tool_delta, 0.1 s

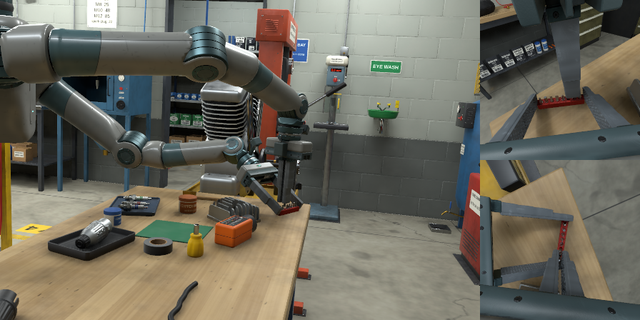R 142 306 1243, -2 100 -3, 72 -1 -70, 6. L 158 332 1260, 63 50 -59, -69 0 -73, 89. Base. Camera 352, 1 16 99, 100 -6 0

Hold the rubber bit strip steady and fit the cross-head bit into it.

R501500502500500500494 L500500500500500500490 B500500500
